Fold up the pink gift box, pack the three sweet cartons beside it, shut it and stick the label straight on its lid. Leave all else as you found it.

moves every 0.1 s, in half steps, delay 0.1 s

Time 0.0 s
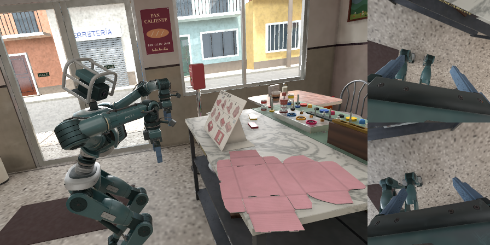C517 R461602459501600500527500404110e405550409 L467590540499600501528501404110e428547603

hold
R500498500 L500496500
R500488500e500488500 L500488500e500488500
R500476500e500476500 L500478500e500476500
R500466500e500464500 L500466500e500466500
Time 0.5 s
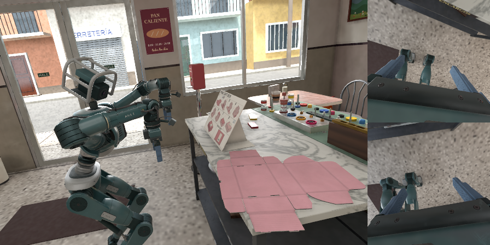C517 R461601459501600500527500404110e405550409 L467588540499600501528501404110e428546603

R500458500e500460500 L500458500e500460500
R500448500e498454501 L500448500e499454498
R500450500e498454501 L500450500e499454498
R500454500e500456500 L500452500e499456498
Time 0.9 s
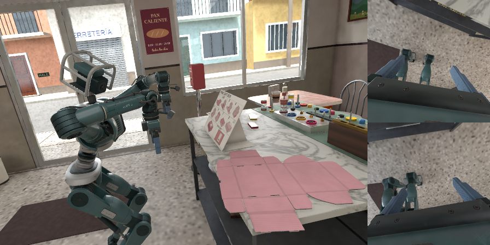C517 R461591459501600500527500404110e405541409 L467579540499600501528501404110e428537603

R500460500e500460500 L500460500e500458500
R500460500e500460500 L500460500e500460500
R500462500e500460500 L500462500e500460500
R500458500e500458500 L500460500e500460500
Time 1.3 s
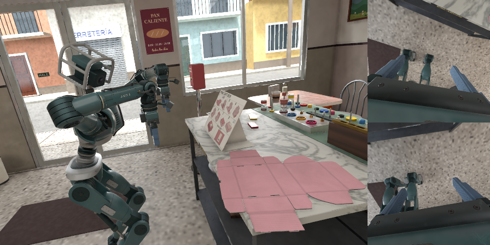C517 R461582459501600500527500404110e405532409 L467570540499600501528501404110e428528602

R500460500e500460500 L500462500e500460500
R500462500e500462500 L500462500e501462502
R500462500e500460500 L500460500e500460500
R500458500e500458500 L500458500e500458500
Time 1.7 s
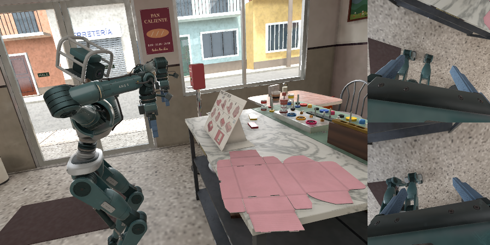C517 R461573459501600500527500404110e405524409 L467561540499600501528501404110e428520602

R500458500e500458500 L500458500e500458500
R500460500e502460499 L500460500e500460500
R500460500e500460500 L500460500e500460500
R500460500e500460500 L500460500e500460500
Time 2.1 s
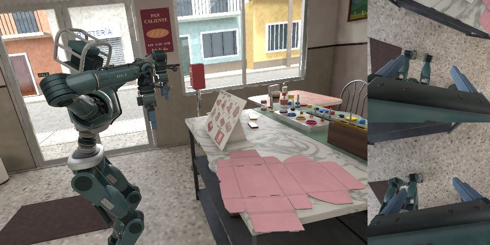C517 R461565459501600500527500404110e405515409 L467552540499600501528501404110e428511602

R500460500e500460500 L500460500e500460500
R500460500e500460500 L500460500e500460500
R500464500e500460500 L500464500e501460502
R500472500e501462497 L500472500e502462504
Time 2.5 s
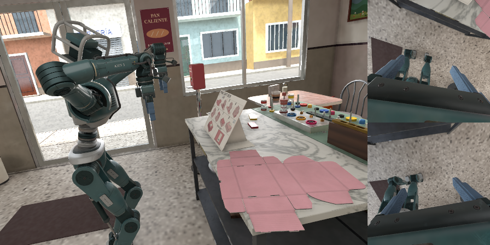C517 R461556459501600500527500404110e405506409 L467544540499600501528501404110e428502602

R500482500e501476497 L500484500e502476504
hold
L500498500
hold
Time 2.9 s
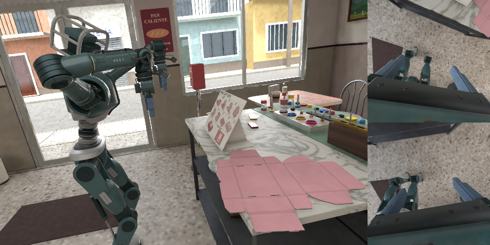C517 R461553459501600500527500404110e405501408 L467541540499600501528501404110e428497603

hold
hold
hold
B501498499
B503495498
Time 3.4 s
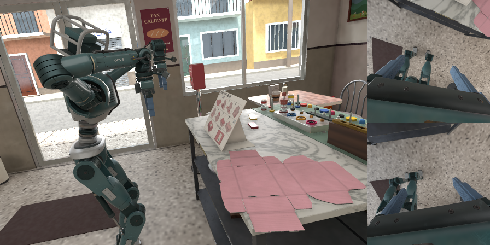C517 R461553459501600500527500404110e405501408 L467541540499600501528501404110e428497603

B505491497
B507488496
B509485494
B511482493
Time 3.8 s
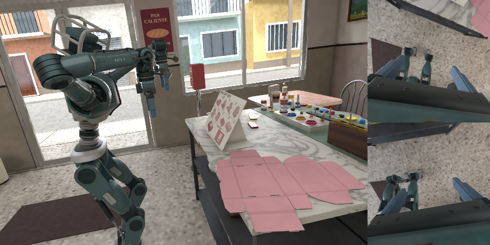C517 R463553456501600500526500403110e406501406 L470541537499600501527501404110e431497600

B513479492
B514476491
B516474490
B517471489
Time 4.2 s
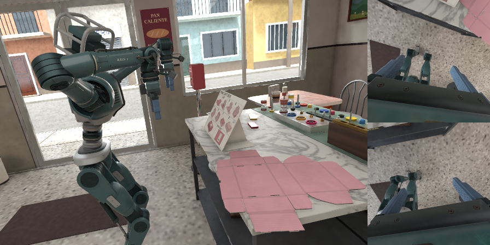C517 R470553445501600500523500403110e411501398 L479541526499600501524501403110e440497591

B518469489
B519467488
B521465487
B522463486
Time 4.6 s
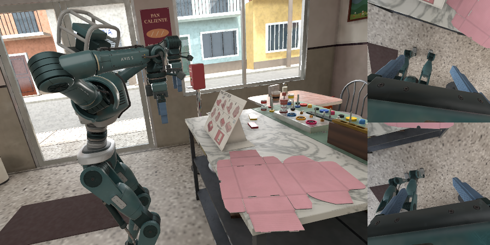C517 R478553430501600500520500402110e417501386 L490541511499600501521501402110e453497578

B522462486
B522461485
B523461485
R500500500 B524460485
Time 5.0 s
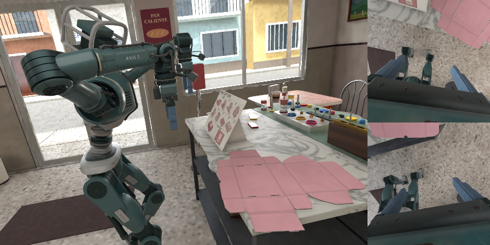C517 R487553412501600500516500401110e424501371 L502541493499600501517501401110e468497561

B524459485
B524459485
B524459485
B523460485
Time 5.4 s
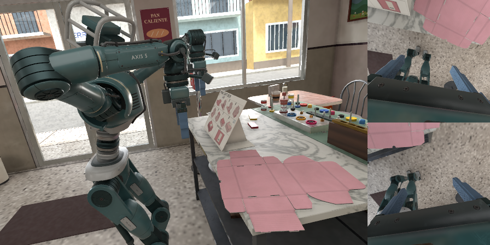C517 R496553393501600500511500401110e432501354 L515541472500600501512501401110e484497543

B523461485
B522462485
B522463486
B521465487
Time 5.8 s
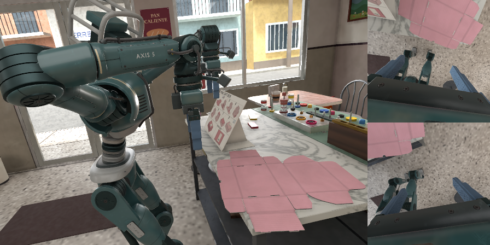C517 R504553374501600500507500400110e438501338 L526541452500600501508501400110e498497524

B520467488
B518469488
B517471489
B516473490
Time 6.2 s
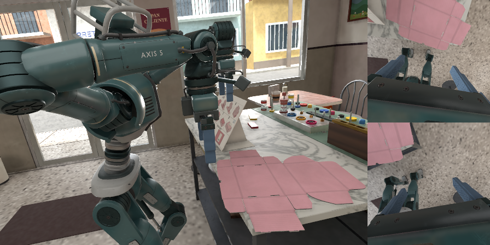C517 R510553358501600500503500400110e442501323 L535541435500600501504501400110e510497507

B514476491
B512479492
B511482493
B509485494
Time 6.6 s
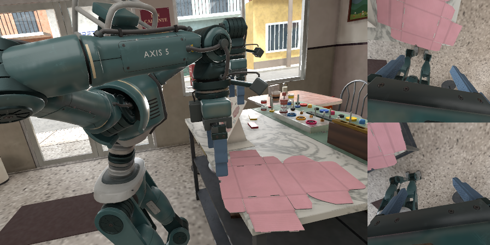C517 R513553346501600500501500400110e445501313 L540541423500600501502501400110e518497495

B507488495
B505491497
B504494498
hold
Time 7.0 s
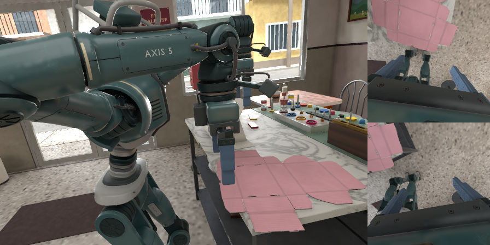C517 R515553340501600500499500400110e447501307 L543541417500600501500501400110e522497488

hold
hold
hold
hold
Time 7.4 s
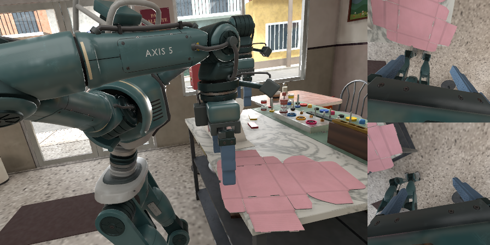C517 R515553340501600500499500400110e447501307 L543541417500600501500501400110e522497487

hold
L502500499
L508502498498502496500
L520506495496506491500
L530510494492508488500
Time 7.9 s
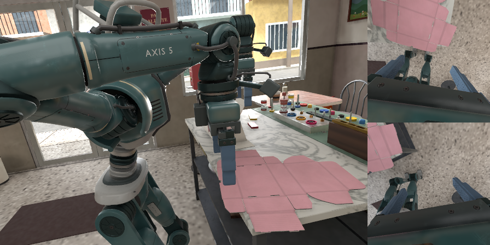C517 R515553340501600500499500400110e447501307 L543541417500600501500501400110e522497487

L541512493490512485500
L554512491489516478500
L564512489487520473500
L573510489486524467500e505510520
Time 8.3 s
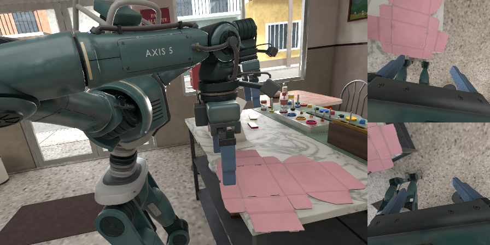C517 R515553340501600500499500400110e447501307 L552543415512599493491494401110e524499489

L581508489488530461500e504510522
L588502488489534456500
L590498487491538451500
L593490490497542444500
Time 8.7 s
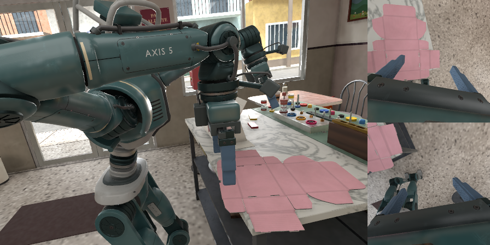C517 R515553340501600500499500400110e447501307 L569545412534592480468491406110e525502494

L590484489500548437500
L586474489505552433500
L576466487512556425500
L564460486518558420500
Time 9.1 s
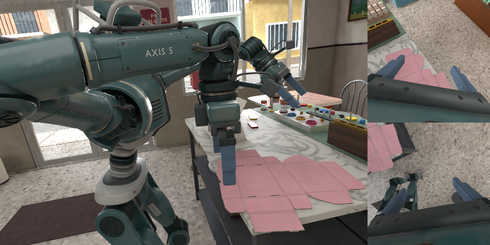C517 R515553340501600500499500400110e447501307 L588542410560571463438512423110e526507500

L548456485525560414500e503528534
L532456484532560411500e503532534
L514460484536560406500e503530532
L494466483541562402500e501530533
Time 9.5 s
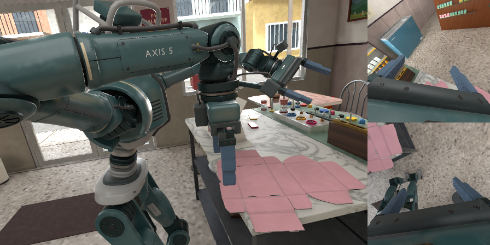C517 R515553340501600500499500400110e447501307 L599533407572537442435564460110e527512506

L476476483548562398500e498526532
L462484486550558393500
L453494490552556389500
L446506495553554387500
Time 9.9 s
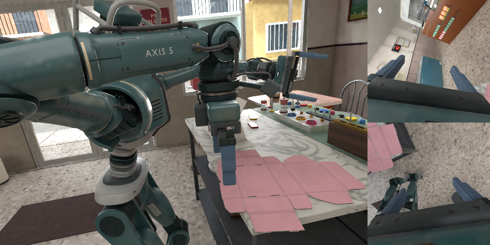C517 R515553340501600500499500400110e447501307 L595528403558511419492599508110e527518513

L445522502557554385500
L448542512557554385500
L451558522556554388500
L454576534556556392500
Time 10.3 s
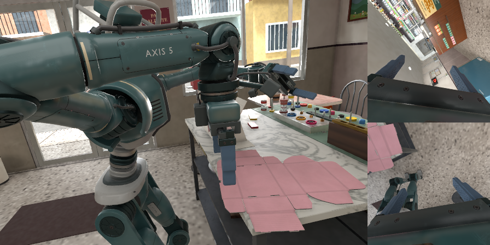C517 R515553340501600500499500400110e447501307 L584532404530511405573561530110e526521518

L460588546557558398500
L470600562559558406500
L479606575558560414500
L489604586558560422500e495512516
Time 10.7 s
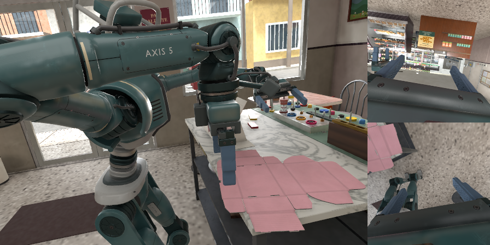C517 R515553340501600500499500400110e447501307 L575550413507538408599484501110e524524522

L495602594558560431500e495512513
L501594602558558440500e495512513
L505586609557558452500e495506512
L509574614554554460500e496508511
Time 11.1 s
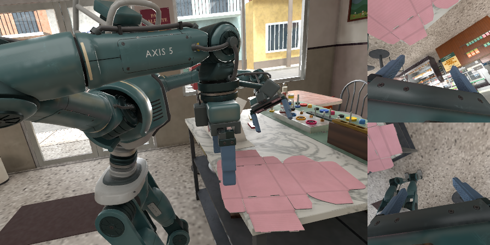C517 R515553340501600500499500400110e447501307 L574572433499572430569450447110e523526526

L513562612551550468500e495510512
L512550606548546474500e497508508
L509542600545542482500e498506505
L510530593540536487500e498504505
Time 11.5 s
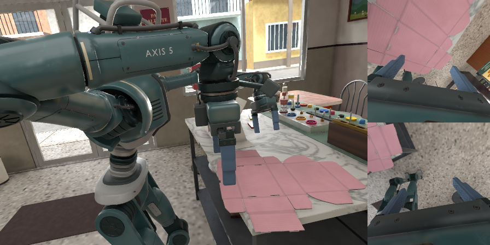C517 R515553340501600500499500400110e447501307 L576585456499593462530464411110e522528528

L509522585536532491500e496500506
L507516572530526494500e496500506
L505512560525520497500e496504506
L503508547520516499500e499504503
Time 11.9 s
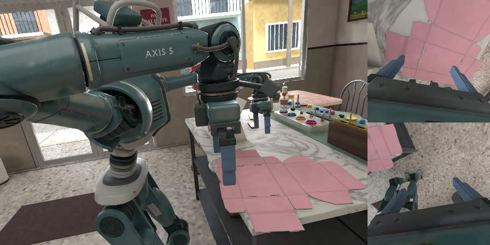C517 R515553340501600500499500400110e447501307 L577591475500599488505488401110e521529530

L503504534515512499500e497504504
L502502521511508499500
hold
hold
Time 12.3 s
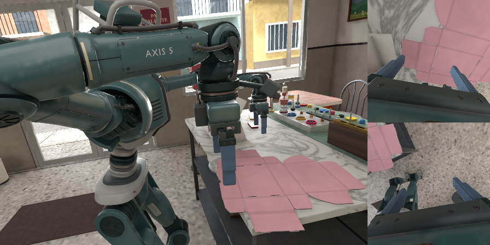C517 R515553340501600500499500400110e447501307 L578592483500600500495500400110e521530531

hold
hold
R504502500501498497500
R510506502502498495500
R517510503503496492500e502502499
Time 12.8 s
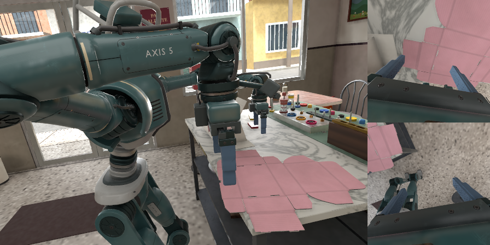C517 R515553340501600500500500400110e447501307 L578592483500600500495500400110e521530531

R524514504504492489500e502502499
R529516504504490485500e501508497
R534518506505490482500e502514495
R541518506505488478500e502514495
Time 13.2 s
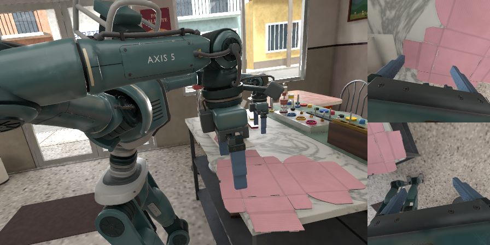C517 R520556341509600503505503400110e447503306 L578592483500600500495500400110e521530531

R547520510504484476500e501514493
R551520513504482471500e504518494
R554518515505480469500e504520494
R558516518506476466500e503522492
